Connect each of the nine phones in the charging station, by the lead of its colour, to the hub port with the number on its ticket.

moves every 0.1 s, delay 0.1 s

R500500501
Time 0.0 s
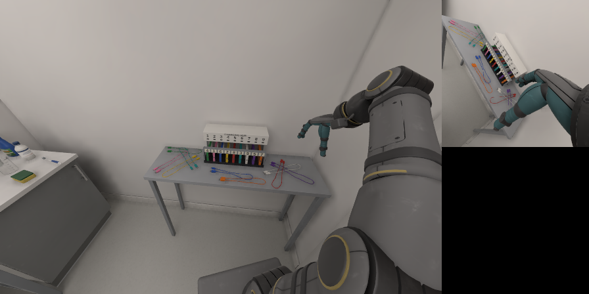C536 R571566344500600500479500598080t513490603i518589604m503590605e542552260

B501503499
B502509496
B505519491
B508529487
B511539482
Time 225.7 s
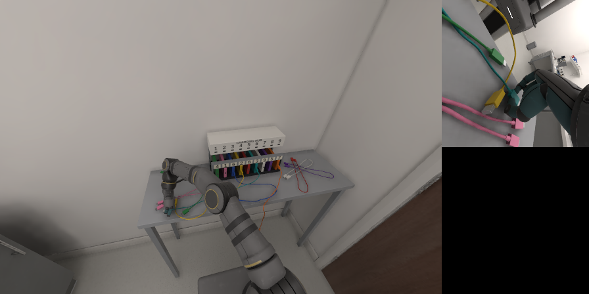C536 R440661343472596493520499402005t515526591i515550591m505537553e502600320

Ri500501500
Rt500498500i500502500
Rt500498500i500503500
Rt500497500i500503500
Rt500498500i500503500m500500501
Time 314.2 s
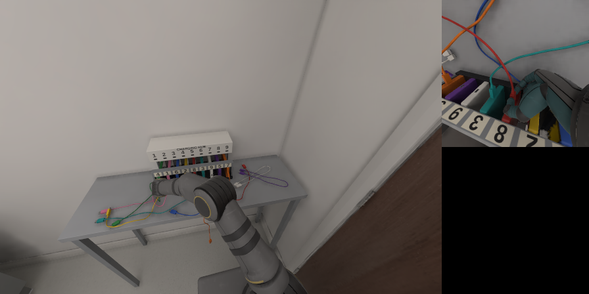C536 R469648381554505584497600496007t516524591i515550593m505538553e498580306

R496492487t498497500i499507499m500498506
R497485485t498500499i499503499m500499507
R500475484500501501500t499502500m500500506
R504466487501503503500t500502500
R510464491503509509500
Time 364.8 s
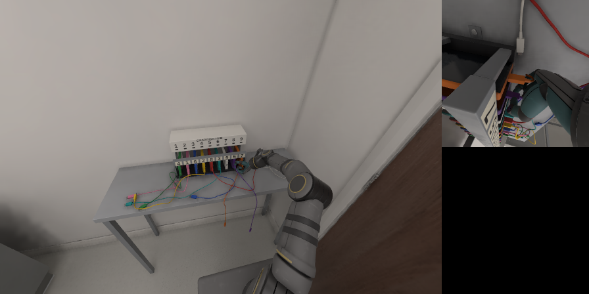C536 R519647406409507542499598482001t512529590i515549593m506538553e563588317

R499500503t505517490i504482486m500500502
R499500501t503504498i501495495m500500505
Rt503495500i500506498m499499509
R499500500t503493501i499507499m500499507
R500500499t502493502i499508500m500499505
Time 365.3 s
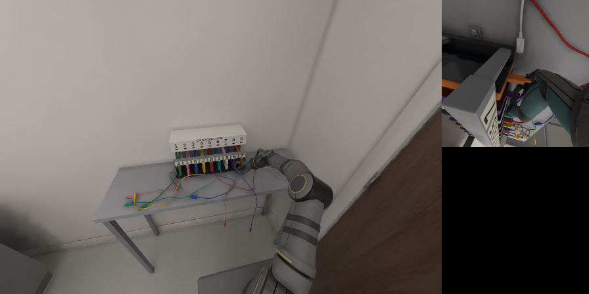C536 R519647406409507542499598482006t514526590i515553591m505537560e564587316

R501500498t501496501i499506500m500500502
R504499498t500499500m500500502
R508498496
R511495494
R512489492
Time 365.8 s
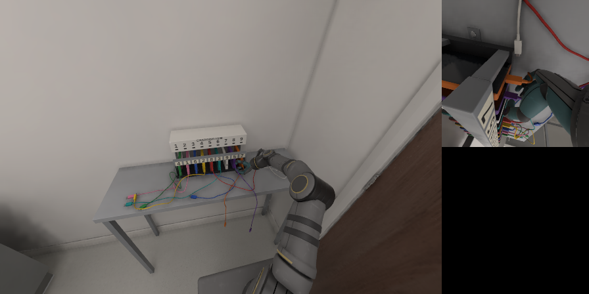C536 R522647404409507542499598482012t515523590i514558591m505536563e565586315

R509478493i500498500m500500499
R507469493501499499500
R506466494504496497500i500498500
R509469493508491494500
R514478493515484491500i500499500
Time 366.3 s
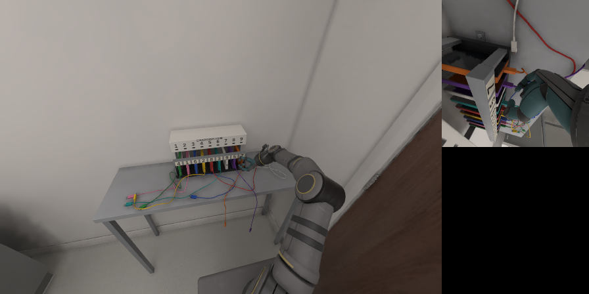C536 R525635401408508538503599487011t514523590i514557591m506536562e565580310

R519487493520479487500
R521494495523475485500
R521498496524474484500
R519501499525474485500e509508500
R519503500526474485500
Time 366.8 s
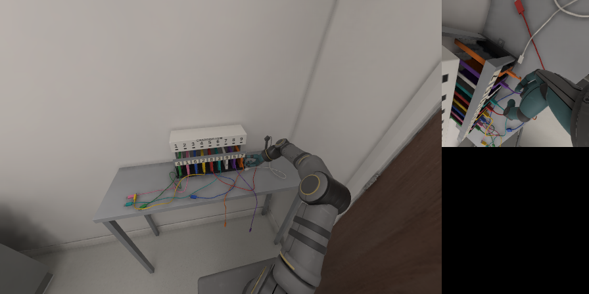C536 R534632398403521508522594525011t514523590i514556591m506536562e567580309

R519505502526474486500
R519506502526474486500
R519507502526474486500
R518508503526474486500
R517509503526474487500
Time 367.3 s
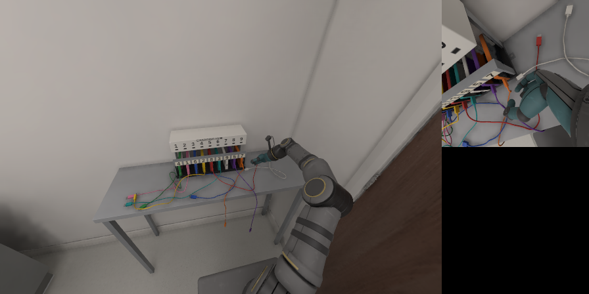C536 R542636398411543483522570568011t514523590i514556591m506536562e570584309

R518510504526474488500
R518510503527474488500
R518510503527474488500
R517510502527474489500
R517511502527474489500
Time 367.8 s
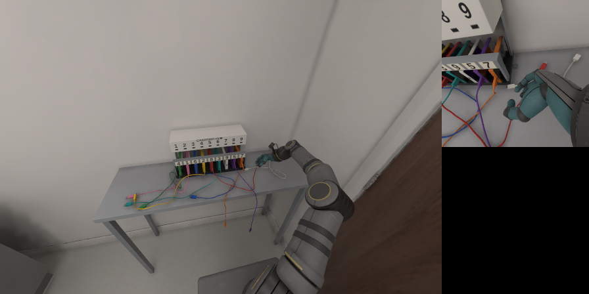C536 R551641399431567474498534594011t514523590i514556591m506536562e575590309

R516512502526474490500
R515511502525475490500
R511509501521479492500
R508506500516484494500
R504503500509491497500
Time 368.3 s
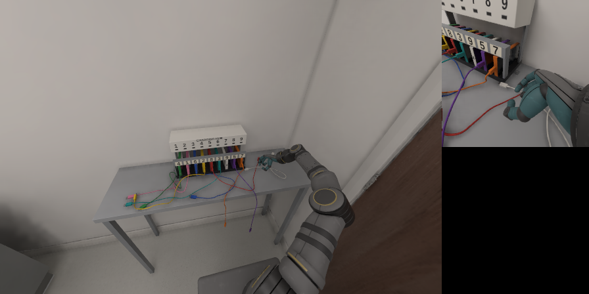C536 R557646399449584480468503595011t514523590i514556591m506536562e579596309

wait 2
R500500500
R500500500
B501500500
B510500500
B524500500
